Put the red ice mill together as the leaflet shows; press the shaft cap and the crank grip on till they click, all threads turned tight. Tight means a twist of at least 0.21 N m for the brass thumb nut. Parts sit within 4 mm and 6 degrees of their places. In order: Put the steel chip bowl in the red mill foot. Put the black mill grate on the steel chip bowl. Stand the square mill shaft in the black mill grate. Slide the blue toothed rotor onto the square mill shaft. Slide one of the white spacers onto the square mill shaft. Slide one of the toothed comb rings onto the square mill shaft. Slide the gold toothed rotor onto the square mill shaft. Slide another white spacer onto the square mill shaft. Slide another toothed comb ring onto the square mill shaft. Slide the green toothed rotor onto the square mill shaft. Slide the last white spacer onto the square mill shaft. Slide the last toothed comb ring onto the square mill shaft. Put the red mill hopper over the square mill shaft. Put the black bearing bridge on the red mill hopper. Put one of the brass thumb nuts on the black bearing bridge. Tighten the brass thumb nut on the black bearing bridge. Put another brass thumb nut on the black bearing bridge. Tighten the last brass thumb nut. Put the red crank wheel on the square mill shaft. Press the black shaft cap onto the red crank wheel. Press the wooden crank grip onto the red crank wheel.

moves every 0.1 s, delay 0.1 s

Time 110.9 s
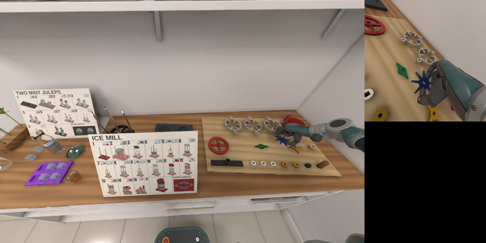C546 R629633349494600501460497591019t517521608i518566611m506545563r490543556l478542551e617561255 E497546

R445479510499487500500
R445479509500487500500
R445479508500487501500
R445478508500486501500
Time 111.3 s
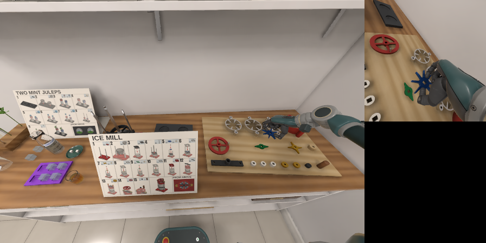C546 R608624353494600499444498583019t517521608i518566611m506545563r490543556l478542551e617560256 E497546

R445478508500486500500
R445478508500486500500
R446479507500486500500
R449479506500487500500e492499522
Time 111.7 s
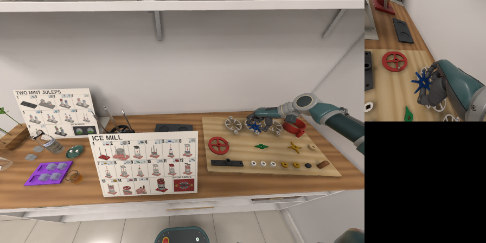C546 R586616357494600497429498571019t517521608i518566611m506545563r490543556l478542551e615560263 E497546

R458483505500490500500
R470487503500492501500
R484493501
hold
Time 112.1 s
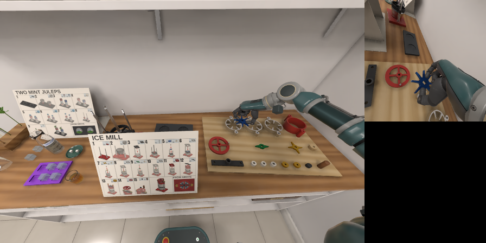C546 R569609359495600496419498559019t517521608i518566611m506545563r490543556l478542551e613560270 E497546

hold
hold
hold
hold
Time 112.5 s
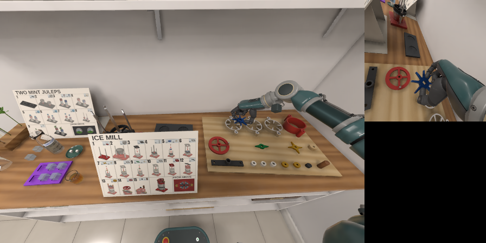C546 R567608359494600496418497558019t517521608i518566611m506545563r490543556l478542551e612560271 E497546

R499500499
hold
hold
hold
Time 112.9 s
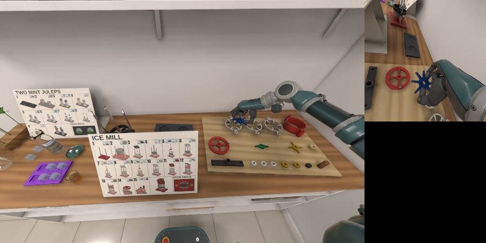C546 R567608359494600496419497558019t517521608i518566611m506545563r490543556l478542551e612560271 E497546

B500501503
B501504514
B502509529
B502513545
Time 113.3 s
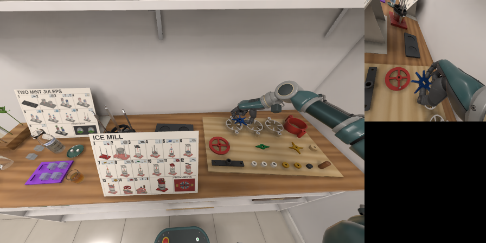C546 R567609359494600496419497558019t517521608i518566611m506545563r490543556l478542551e612560271 E497546

B503517558
B503519568
B503521574
R500499498 B503522577
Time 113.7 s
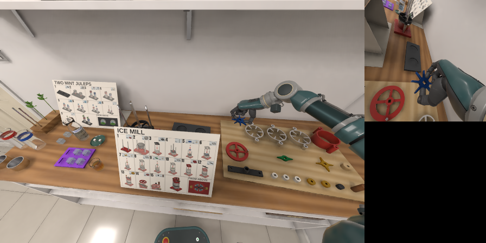C546 R567609359494600496419497558019t517521608i518566611m506545563r490543556l478542551e612560271 E497546

B503522576
B503521572
B503518564
B503515554
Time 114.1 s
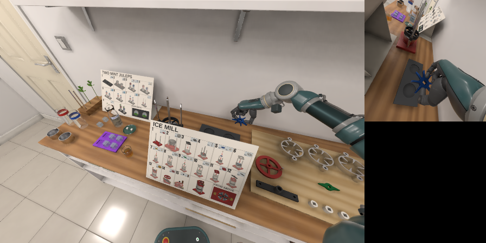C546 R567609359494600496419497558019t517521608i518566611m506545563r490543556l478542551e612560271 E497546

B502511540
B501507525
B500503510
hold
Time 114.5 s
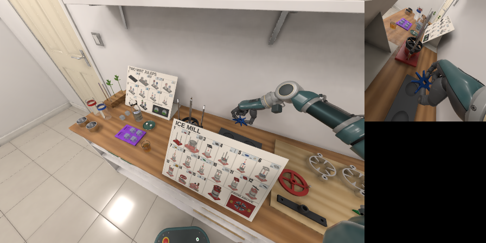C546 R568609359494600496419497558019t517521608i518566611m506545563r490543556l478542551e613560270 E497546

hold
hold
hold
hold
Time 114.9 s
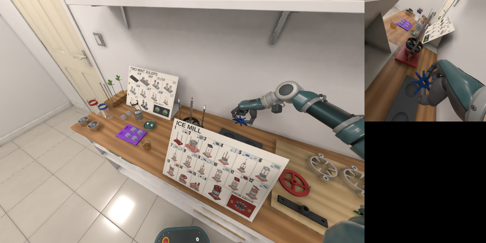C546 R568609359494600496419497558019t517521608i518566611m506545563r490543556l478542551e612560271 E497546

hold
hold
hold
E491498
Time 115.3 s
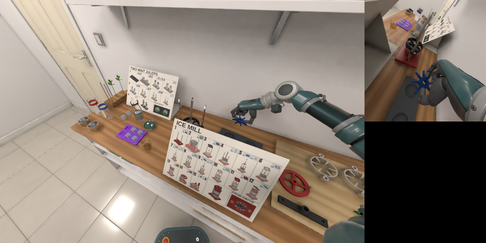C546 R567609359494600496419497558019t517521608i518566611m506545563r490543556l478542551e612560271 E497546

E470494
E449490
E441488
E454491
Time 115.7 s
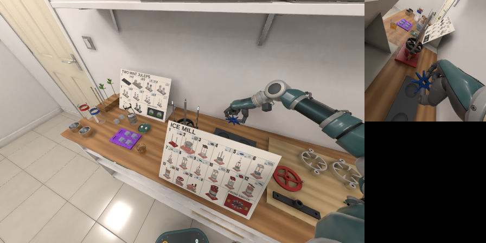C545 R556609365494600496414497551019t517521608i518566611m506545563r490543556l478542551e608560281 E492545

hold
hold
hold
hold
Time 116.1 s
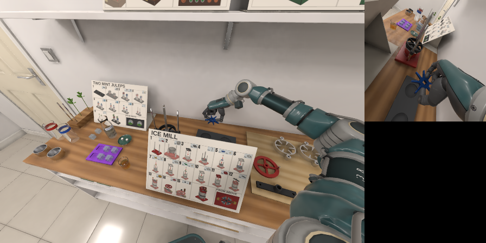C544 R534609372495600495407497536019t517521608i518566611m506545563r490543556l478542551e599561297 E483543

hold
hold
hold
Re499497502
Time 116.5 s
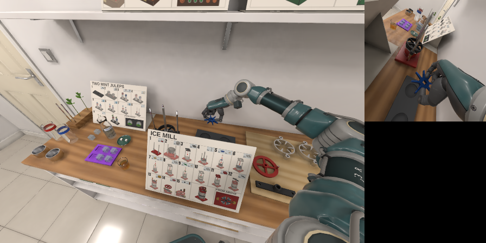C544 R534609372495600495407497536019t517521608i518566611m506545563r490543556l478542551e599561298 E483543

Re500491501
R499498499e500486502
Re500486502
hold
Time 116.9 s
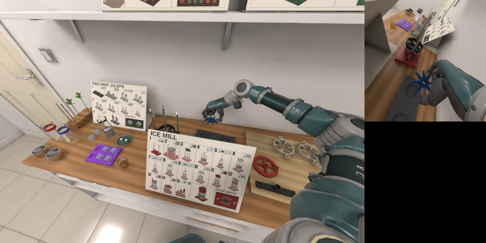C544 R534610372495600495407497536019t517521608i518566611m506545563r490543556l478542551e599558298 E483543

hold
hold
hold
hold
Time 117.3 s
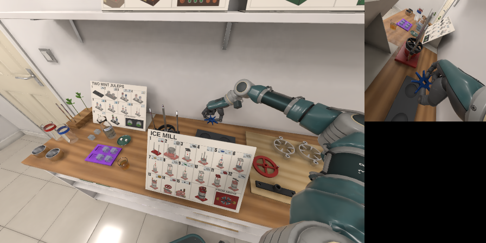C544 R533610372495600495407497536019t517521608i518566611m506545563r490543556l478542551e599556298 E483543

hold
hold
hold
hold
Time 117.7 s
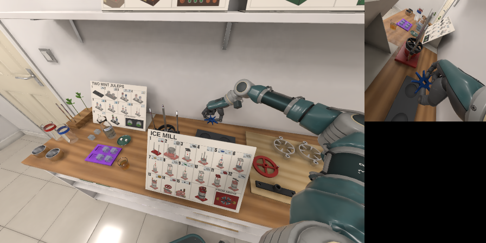C544 R533610372495600495407497536019t517521608i518566611m506545563r490543556l478542551e599556298 E483543

hold
hold
R499498499
hold
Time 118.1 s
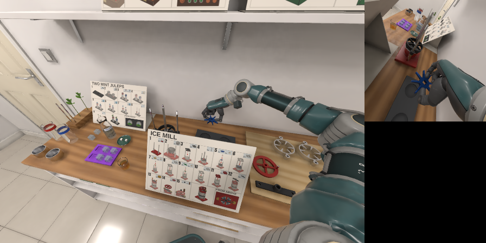C544 R533610372495600495407497536019t517521608i518566611m506545563r490543556l478542551e599556298 E483543

hold
hold
hold
hold
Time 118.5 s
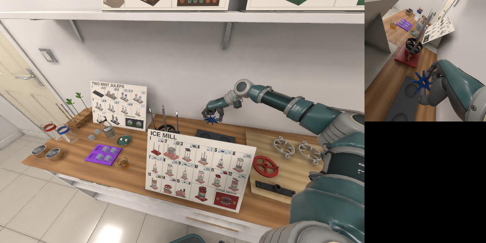C544 R533609372495600495407497536019t517521608i518566611m506545563r490543556l478542551e599555298 E483543

hold
hold
hold
hold
